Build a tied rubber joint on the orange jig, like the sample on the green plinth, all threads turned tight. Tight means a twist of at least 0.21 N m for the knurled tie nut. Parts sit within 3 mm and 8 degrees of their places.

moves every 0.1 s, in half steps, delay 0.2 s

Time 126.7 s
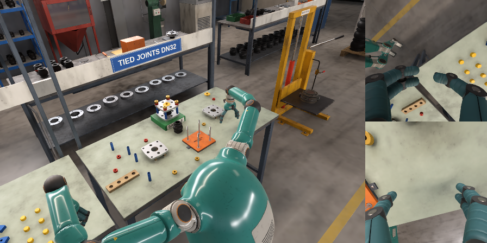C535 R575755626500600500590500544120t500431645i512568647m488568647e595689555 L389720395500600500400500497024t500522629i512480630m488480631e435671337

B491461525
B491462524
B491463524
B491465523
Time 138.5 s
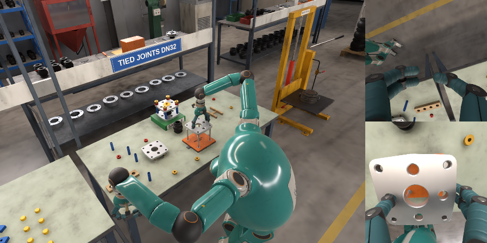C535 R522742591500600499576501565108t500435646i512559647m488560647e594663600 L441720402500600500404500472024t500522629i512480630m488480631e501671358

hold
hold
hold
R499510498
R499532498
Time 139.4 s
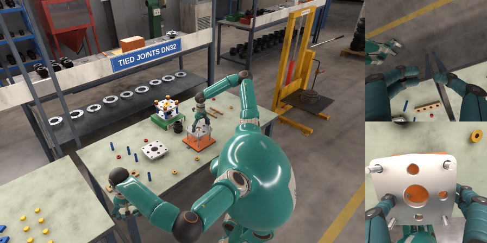C535 R522751591500600499576501565108t500435646i512559647m488560647e591664600 L441720402500600500404500472024t500522629i512480630m488480631e501671358

R499546498
R499538498
R499524498
R499510498
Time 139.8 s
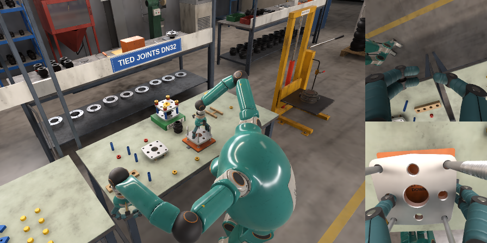C535 R522764591500600499576500565108t500435646i512559647m488560647e583663599 L441720402500600500404500472024t500522629i512480630m488480631e501671358

R499498498
hold
hold
hold
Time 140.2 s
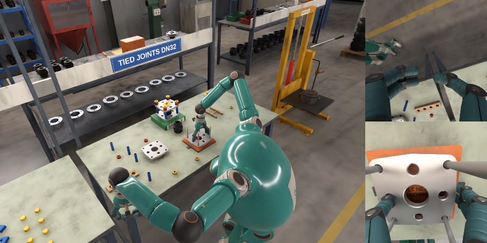C535 R522769591500600500576500565108t500435646i512560647m488560647e579663599 L441720402500600500404500472024t500522629i512480630m488480631e501671358

hold
hold
Rt500537500i500471500m500472500
R500502500498500501500t500525502i500480501m500481501
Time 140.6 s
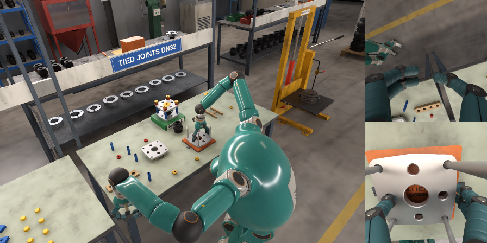C535 R522769591500600500576500565108t500435646i512560647m488560647e578663599 L441720402500600500404500472024t500522629i512480630m488480631e501671358

Rt500508502i500493501m500494501
R500500500497500504500t500499500i500501500m500501500
Rt500498500i500502500m500502500
Rt500497500i500503500m500503500
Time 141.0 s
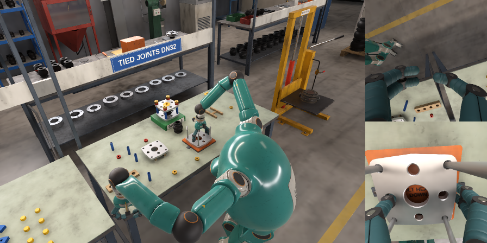C535 R522769591501600500576499565109t500435645i512560647m488561647e578662598 L442720402500600500404500472024t500522629i512480630m488480631e501671358

Rt500496500i500503501m500503501
Rt500495499i500506500m500506500
Rt500496499
hold
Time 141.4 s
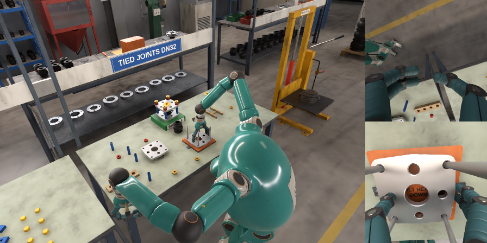C535 R522769591500600500576500565114t500433646i512564647m488564647e578663599 L441720402500600500404500472024t500522629i512480630m488480631e501671358

Ri500502500
Rt500496499
Rm500501500
Rt500496499
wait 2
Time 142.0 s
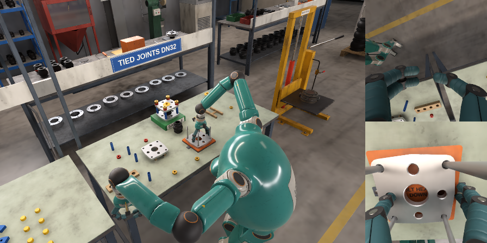C535 R522769591499600500576501565120t500432646i512569647m488569647e579663599 L442720402500600500404500472024t500522629i512480630m488480631e501671358

Ri500499500 Lt500502502i500498502m500498502
Lt500512511i500487511m500487511
Rt500495498 Lt500532518i500467518m500467518
Rm500499500 Lt500543515i500458515m500458515
Ri500499500 Lt500540506i500462506m500462506
Lt500526499i500478500
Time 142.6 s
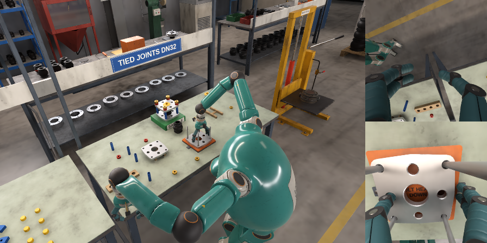C535 R522769591499600500576501565120t500431646i512569647m488569647e579663599 L442720402500600500404500472063t500541644i512460645m488460645e501671358

R499500498m500499500 Li500486498m500486498
Ri500499500
hold
R499486498i500499500 L500502512500502500500t500492500i500509500m500509500
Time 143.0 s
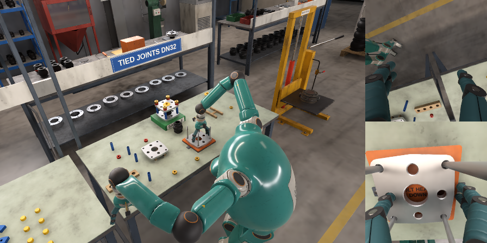C535 R522769591499600500576501565120t500431645i512568646m488568647e579663599 L442720402500600500404500472126t500574646i512429647m488428647e501671358

R499462498 L501508531500504500500t500488500i500512500m500512500
R499436498 L503512546500506500500i500511499
R499420498t500498499 L502514554500508500500t500491499i500510499m500509499
R500414500t500502501i500501500 L501514556500508500500t500493499i500511499m500510499
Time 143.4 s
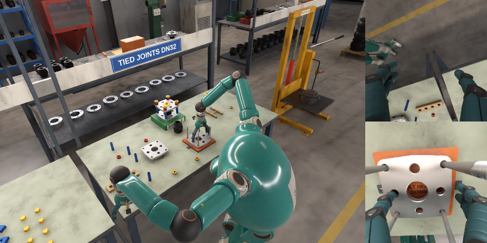C535 R522764591499600500576501565122t500428645i512567646m488568647e582663599 L442721406500600500404500473112t500565646i512436647m488436648e500670359

R498412501t500503501 L501514555500508500500i500512500m500511499
R500410504t500503501 L502514554502508499500t500494500i500513501m500511500
R502408508499506498500 L502516554502508499500t500493500i500513500m500512500
R505410518501514497500 L503514555500508500500t500492500i500512500m500513500
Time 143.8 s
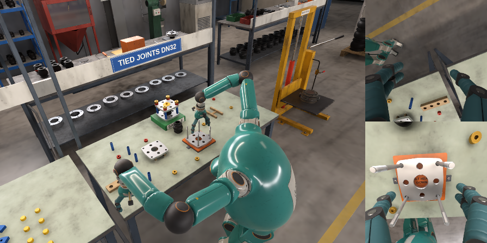C535 R522745591499600499576501565122t500429645i512568646m488568647e592664600 L442724418500600500402500479092t500557645i512448646m488447646e495668365

R508416530502522499500 L501514556500508500500t500492500i500512500m500512500
R509430532502522499500 L501514556501508502500t500492500i500512500m500512500e480484534
R507452526501518497500 L502514554501508502500t500491500i500512500m500512500
R506472515499512498500 L502512554500510500500t500491500i500512500m500512500
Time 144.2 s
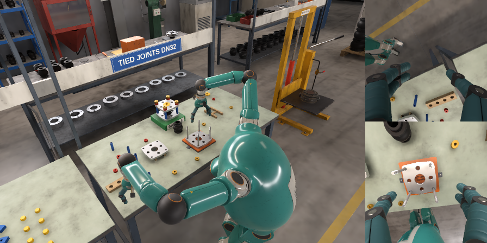C535 R523726595499600500583501555121t500430645i512568646m488568647e597663600 L442727430501600500401501485070t500549646i512462647m488461646e489666371

R502488508 L501512555502510499500t500491500i500505500m500511500
L501514556502508499500t500488500i500505500m500505500
L503516555500508500500t500488500i500503500m500504500
L502516554500508500500t500488500i500503500
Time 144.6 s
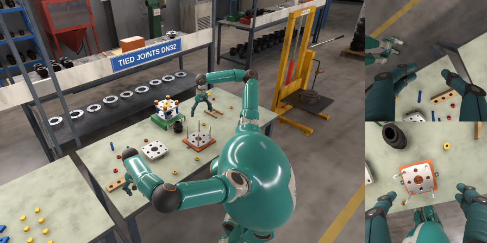C535 R524721598500600499587500549121t500430645i512568646m488568647e599662598 L443730442501600500400501492047t500538646i512474647m488474647e484663380

L502514554500508500500t500498500i500503500m500504500
L501514555501508502500t500496499i500506499m500506499
L501516555501508502500i500501500m500501500
L502518554502508499500t500493498i500503499m500502499e482498546
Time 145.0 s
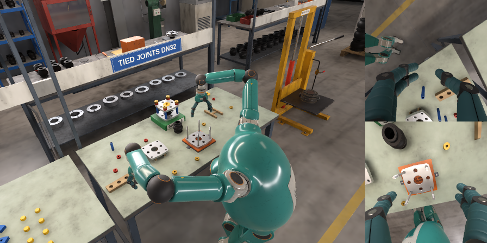C535 R524721598500600499587500550121t500430645i512568646m488568647e599662598 L443733454500600500400500498034t500528646i512477647m488478647e479663389

L502518554502508499500t500498500i500498500m500497500
L502516554500508500500t500499501
L502518554500508500500
L502518554500508500500
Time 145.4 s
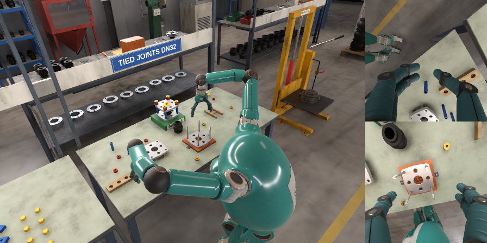C535 R524721598500600499587500550121t500430645i512568646m488568647e599662598 L443737466500600500400500504028t500524644i512479646m488479646e475663399

L502518554500508500500
L502518554501508502500
L502518554501508502500
L501518552502508499500
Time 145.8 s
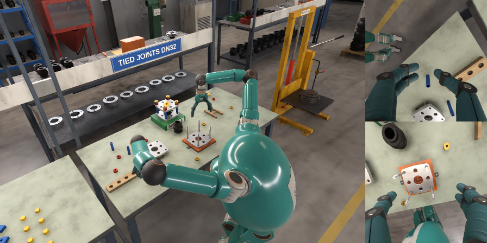C535 R524721598500600500587500550121t500430645i512568646m488568647e599662598 L444741477501600499401501510030t500524646i512478646m488477646e472664409

L501518552502508499500
L502518554500506500500
L501516555501508502500e497510552
L502518554500508500500e500510550
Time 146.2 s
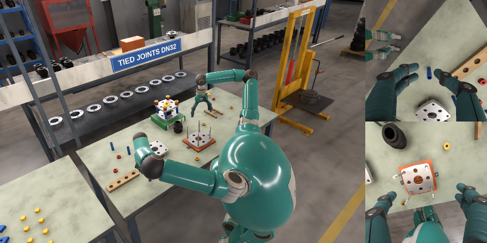C535 R524721598500600500587500550121t500430645i512568646m488568647e599662598 L444745489501600500401501516030t500524646i512478646m488477646e469667420

L502518554500508500500
L502516549500508500500
L502514540501506502500
L499510528
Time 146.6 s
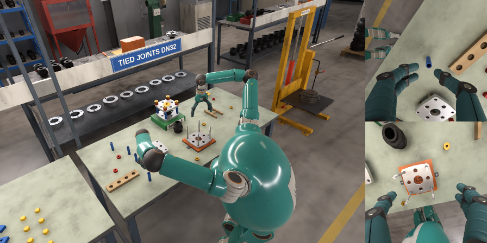C535 R524721598500600500587500550121t500430645i512568646m488568647e599662598 L444749500501600500402501522030t500524646i512478646m488477646e469670432

L499506514500502500500
L500502504
hold
L500500500
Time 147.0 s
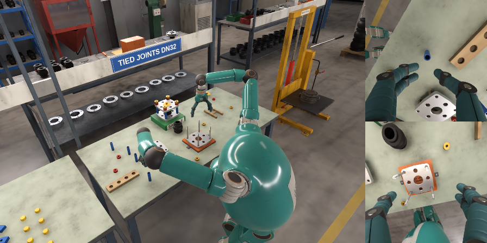C535 R524721598500600499587500550121t500430645i512568646m488568647e599662598 L444751506500600500403500524030t500524646i512478646m488477646e469673438

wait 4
R501500502
hold
hold
hold
L495512487
L489526476
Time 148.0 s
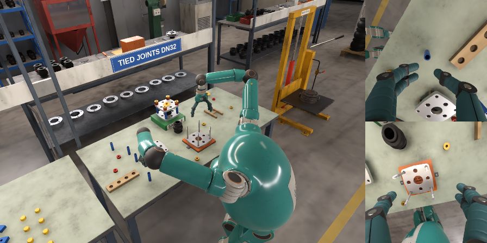C535 R524721599500600499587500550121t500430645i512568646m488568647e599662598 L444751506500600500403500524030t500524646i512478646m488477646e469673438

L488534475
L491532480
L496528489
L498524497
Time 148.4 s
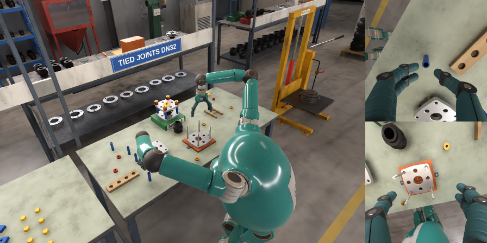C535 R524721599500600499587500550121t500430645i512568646m488568647e599662598 L443755502500600500403500524030t500524646i512478646m488477646e468675435

L500522500
L500520500
L500512500
L500504500
